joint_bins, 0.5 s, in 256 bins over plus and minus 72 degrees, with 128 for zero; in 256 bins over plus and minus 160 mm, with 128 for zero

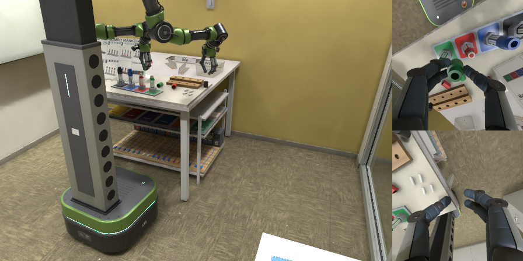R joints 33 12 79 38 -103 76, 483 -405 937, 0 0 -100, -25 -97 0, 24, tips 0 -21 145, 12 20 147, -12 20 147. L joints -45 5 87 -38 -104 -76, 403 -16 931, -1 -1 -100, 44 90 -1, 21, tips 0 18 145, 12 -21 147, -12 -21 146. Torso joints 807. Base. Camera -1124 -1146 1437, 80 40 -45, 46 -89 2

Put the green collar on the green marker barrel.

128 128 128 128 128 128 48 128 128 128 128 128 128 128 128 128 124 134 116 131 131 137 13 128 128 128 128 128 128 128 128 128 128 128 128 128
